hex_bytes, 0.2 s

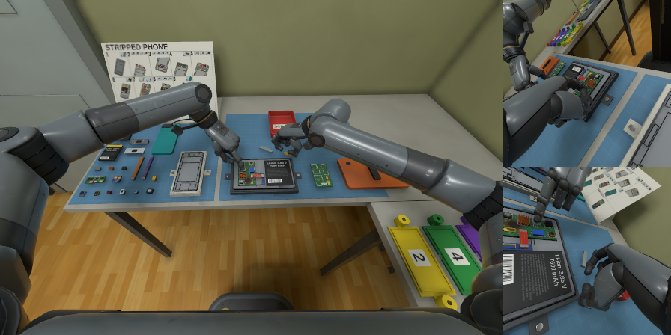R 121 499 470, 0 100 0, -73 0 68, 6, tips 17 30 108, 25 62 109, 6 44 75, -13 40 67. L -85 498 432, -3 100 2, -92 -3 38, 0, tips 35 -77 95, 30 -110 121, 6 -40 65, -13 -38 59. Base. Head 0 52. Camera 1338, 0 78 62, 100 0 0

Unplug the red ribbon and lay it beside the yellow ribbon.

8E47EA7D57EE7DA9BAEE280E7CD7F380A7CA7E5800800800800800800800800800800800800FFF800800800800800800800800800800800800800800800800800
